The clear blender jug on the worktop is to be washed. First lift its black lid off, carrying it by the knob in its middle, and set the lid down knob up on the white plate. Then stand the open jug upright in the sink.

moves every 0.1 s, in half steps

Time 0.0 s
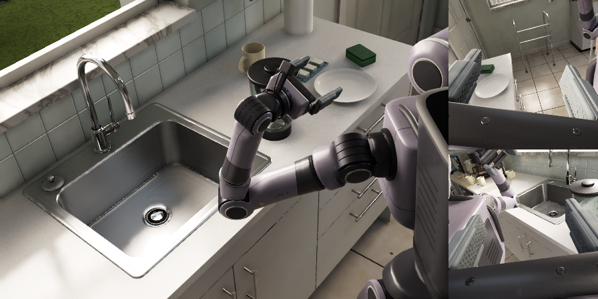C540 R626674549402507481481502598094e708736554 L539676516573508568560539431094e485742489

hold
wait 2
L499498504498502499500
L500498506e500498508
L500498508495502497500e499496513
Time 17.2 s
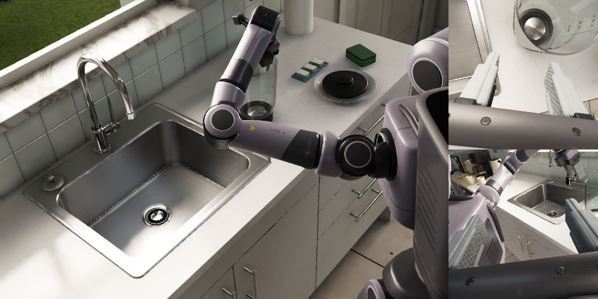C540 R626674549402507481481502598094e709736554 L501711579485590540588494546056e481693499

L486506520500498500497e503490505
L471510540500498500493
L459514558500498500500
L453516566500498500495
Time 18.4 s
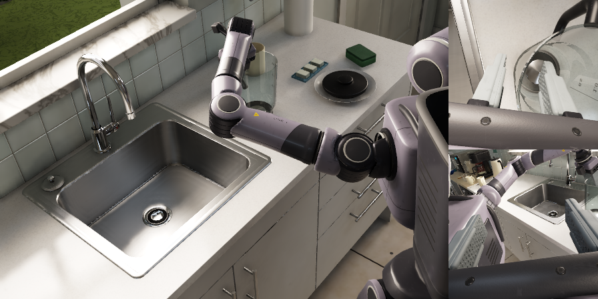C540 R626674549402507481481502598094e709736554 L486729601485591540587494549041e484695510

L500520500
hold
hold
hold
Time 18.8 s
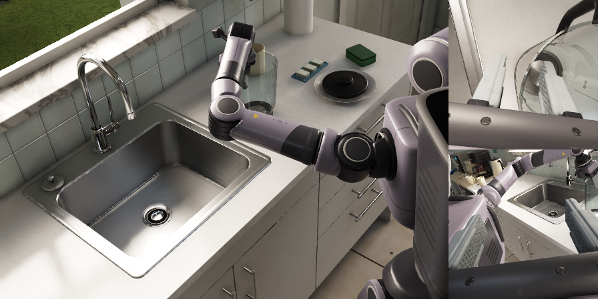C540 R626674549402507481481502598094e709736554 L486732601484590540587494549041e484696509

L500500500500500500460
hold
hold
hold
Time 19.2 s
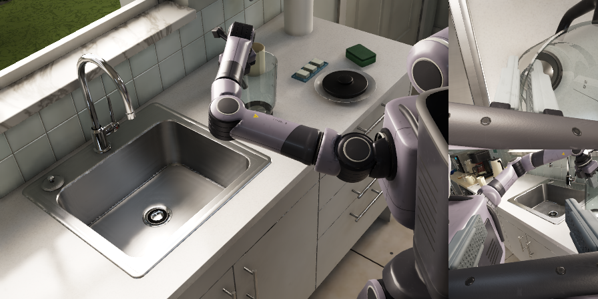C540 R626674549402507481481502598094e709736554 L486732601484590540587494549011e484696509

hold
hold
L500494502
L500488502
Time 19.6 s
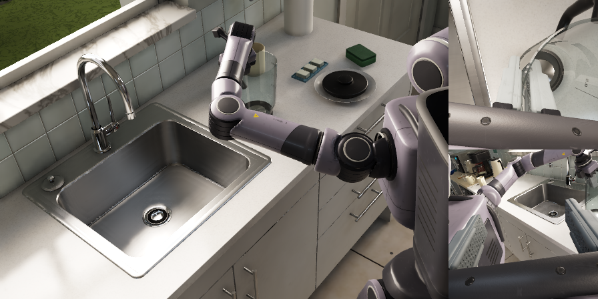C540 R626674549402507481481502598094e709736554 L486732601484591539587495549011e484695509

L500474500
L502458500
L504450501e504482501
L502446500e506478500
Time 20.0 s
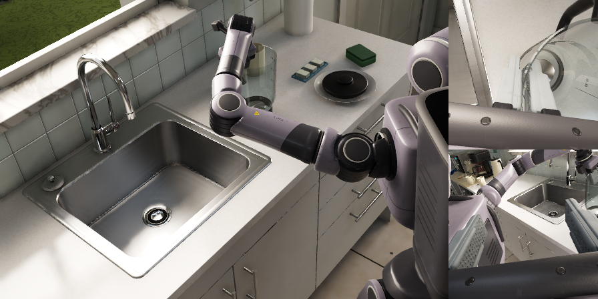C540 R626674549402507481481502598094e709736554 L486726601484591538587495549011e485693511

L502456500
hold
L502492500
L500496498503500497500
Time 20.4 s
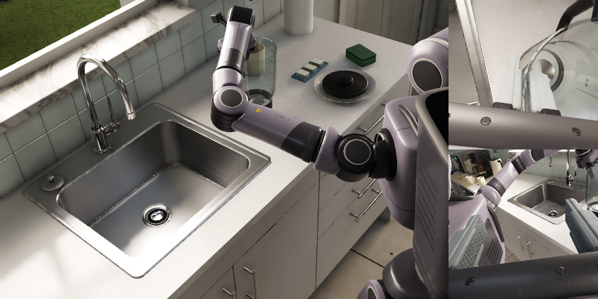C540 R626674549402507481481502598094e709736554 L486721602483591539587495549011e486691511

hold
hold
L504494499503500497500
L501494498503498497500
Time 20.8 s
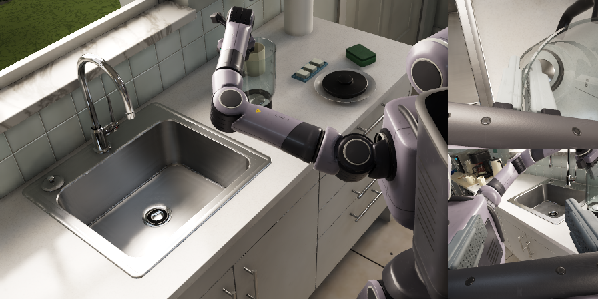C540 R626674549402507481481502598094e709736554 L486721601484591539587494549011e485691511

L489494482503494497500
L477494467503490497500
L467494451503488495500
L463494441503486495500
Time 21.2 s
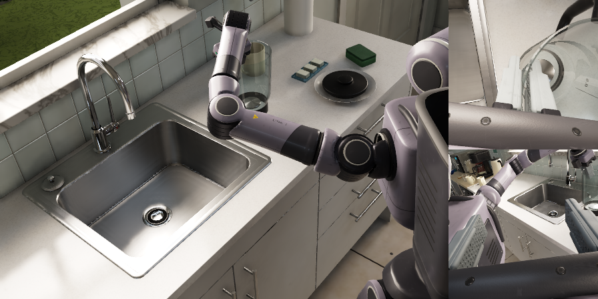C540 R625674549402507481481502598094e709736554 L481721595482590539584494554011e483693505

L456496433503482497500
L450496424503480497500
L444496417503478497500
L444496415503476497500
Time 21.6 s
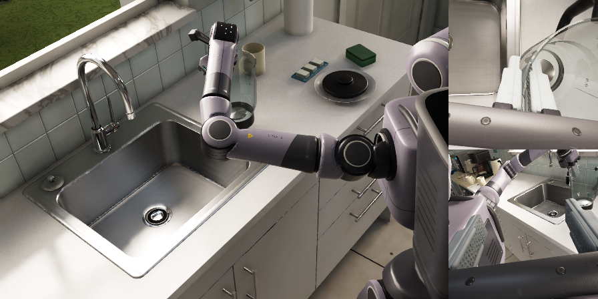C540 R625674549402507481481502598094e709736554 L470721580477590537575493565011e479700493

L441496414503476497500
L441496414503476497500
L443494413504478499500
L443496413504476499500
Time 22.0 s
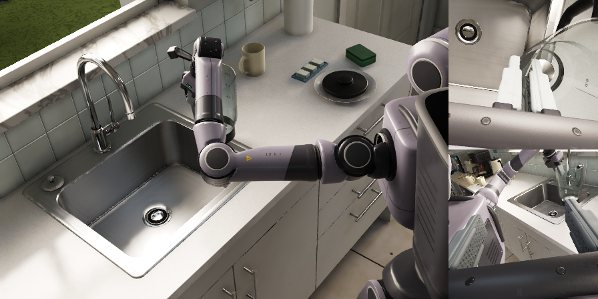C540 R625674549402507481481502598094e709736554 L457721561470590533562492578011e478708481

L444506415503474497500
L445520419503474497500e508546457
L454544433502482500500e510552458
L469566452502490500500
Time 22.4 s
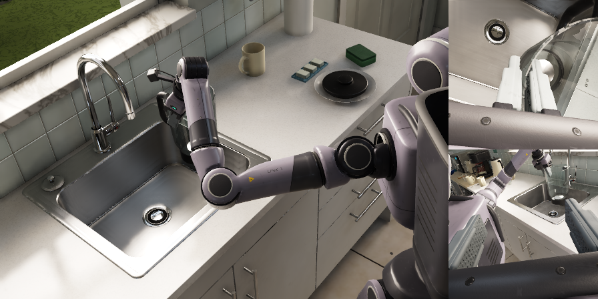C540 R625674549402507481481502598094e709736554 L445726544465590527548492587011e479718472

L483584471
L495590487503498497500
L501592498e516530465
L502590500e515528471
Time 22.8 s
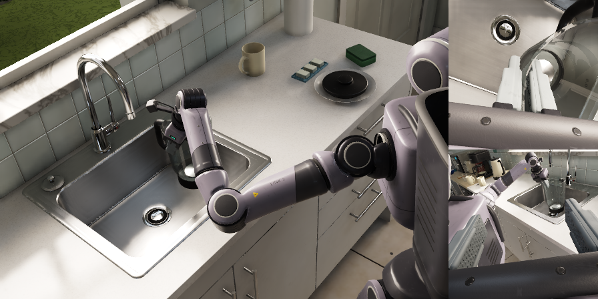C540 R625674549402507481481502598094e709736554 L443746540465590526546492589011e482725463

L502584501e515526476
L504576501e512518481
L504566501e509512485
L504554499e507510488
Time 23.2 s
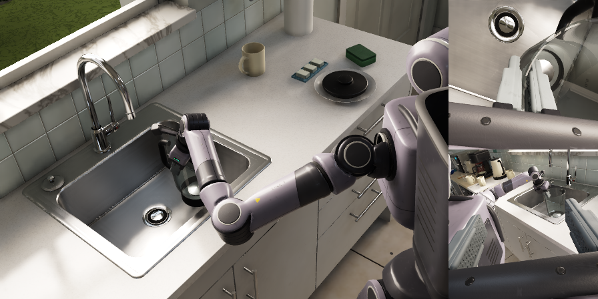C540 R625674549402507481481502598094e709736554 L443764541465590526546492588011e485729459

L502542500e506508490
L502530500e505508495
L502522500e503506497
L502514500e503506497
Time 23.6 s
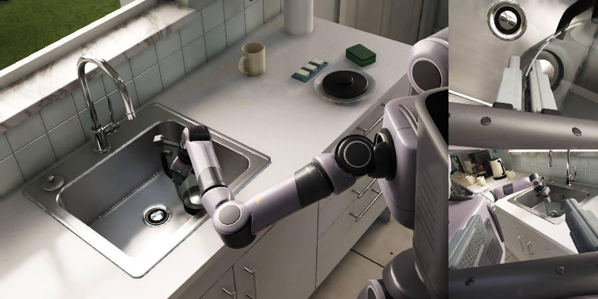C540 R625674549402507481481502598094e709736554 L443772540465590526546492588011e485730458

L502508501e501502498
L502506501e501502498
Le501502498
hold
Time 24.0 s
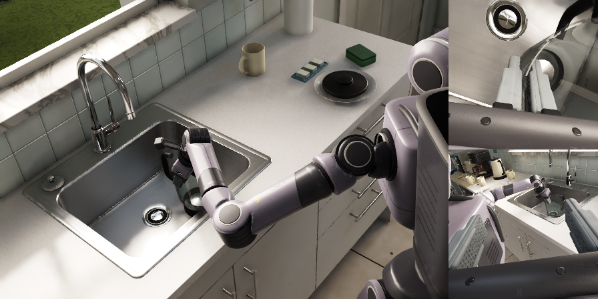C540 R626674549402507481481502598094e709736554 L443774541465590526546492588011e485730458

hold
L500496500501500498500
hold
hold
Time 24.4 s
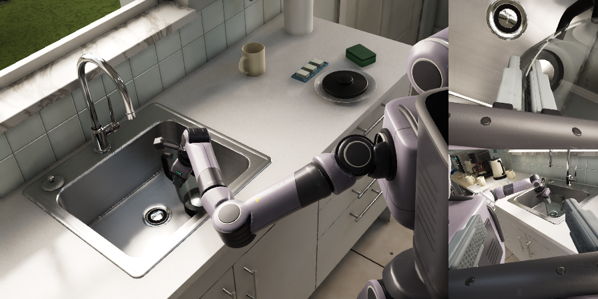C540 R625674549402507481481502598094e709736554 L443774541466590526546492588011e485729458

hold
L502496500501500498500
hold
hold
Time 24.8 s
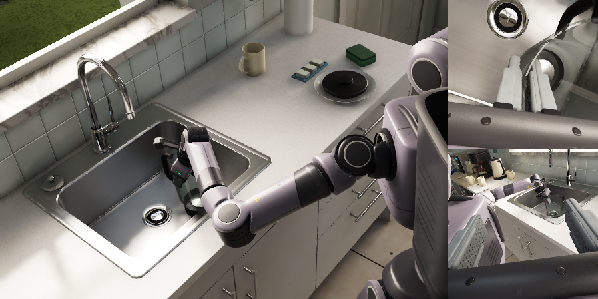C540 R625674549402507481481502598094e709736554 L443774540466591525546492588011e485729458

L502496500504500499500
hold
L500498500500500502531
hold
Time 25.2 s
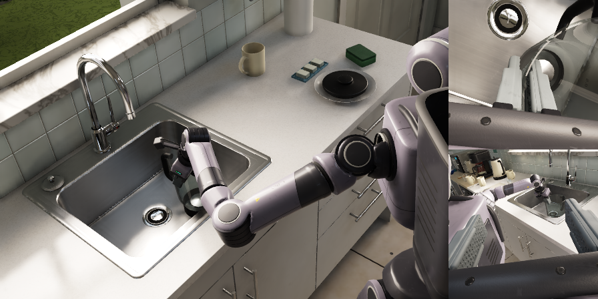C540 R626674549402507481481502598094e709736554 L443774540465590525546493588011e485729458

hold
L500500500
hold
hold
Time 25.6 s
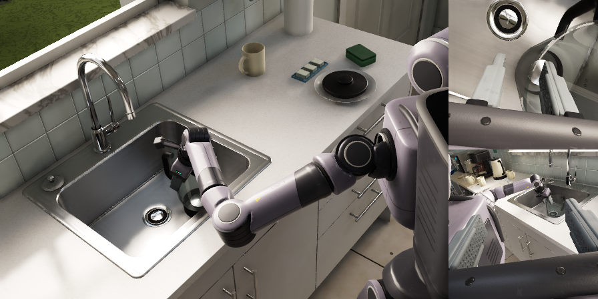C540 R626674549402507481481502598094e709736554 L443774541465590526546493588042e485729458

L502492500502500501500
L502476500501500504500
L503456497499500504500
L503438497499500504500e497496505
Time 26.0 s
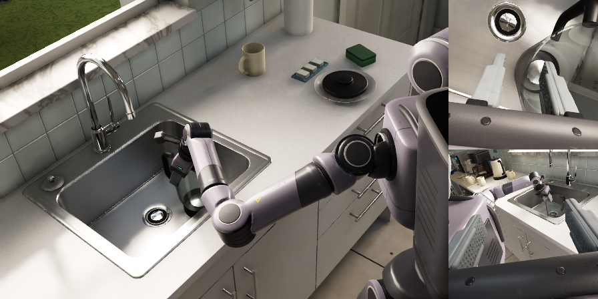C540 R626674549402507481481502598094e709736554 L443767540463589526546493588042e485729458

L507422496497500505505e496496507
L515412492497500505500e494492510
L525410485497500505519e496492507
L534414479497500505500e497496505
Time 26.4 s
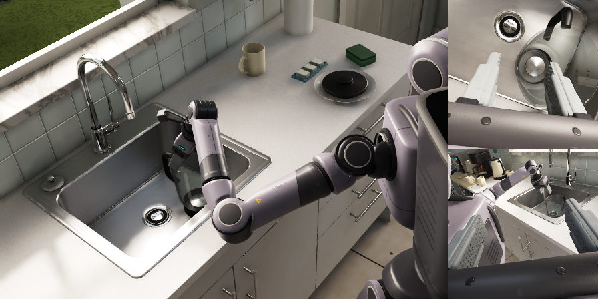C540 R626674549402507481481502598094e709736554 L447749538460588525547496588061e484728459

L538424478497500505516
L536434481497498503500
L531448484497498503505e494478501
L524462488e496478499
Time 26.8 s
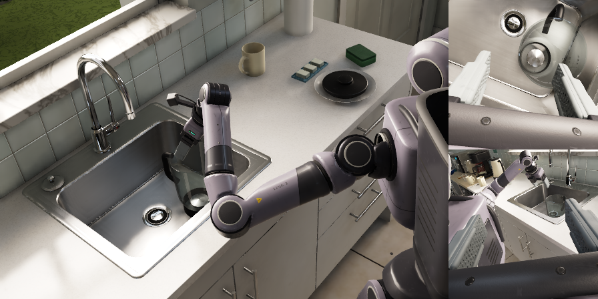C540 R626674549402507481481502598094e709736554 L454735534457587523546499589075e483725460

L515474492498500500500e496482501
hold
hold
L500500500
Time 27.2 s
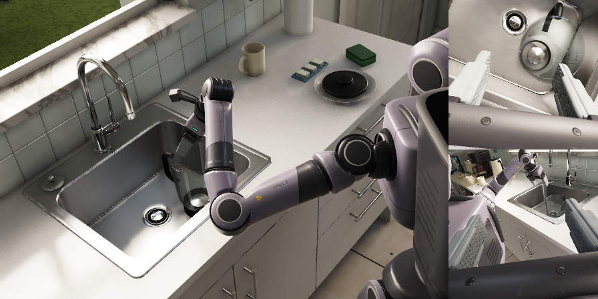C540 R626674549402507481481502598094e709736554 L456733533457588522546500589075e483723460

hold
hold
hold
hold
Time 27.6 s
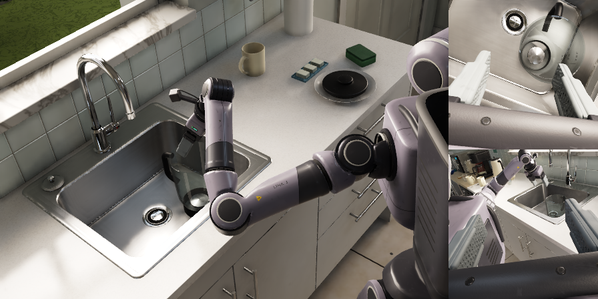C540 R626674549402507481481502598094e709736554 L456733533457588522546500589075e483723460

hold
hold
hold
hold
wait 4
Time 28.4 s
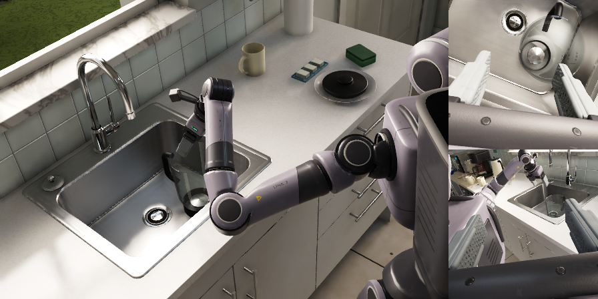C540 R626674549402507481481502598094e709736554 L456733533457588522546500589075e483723460

done
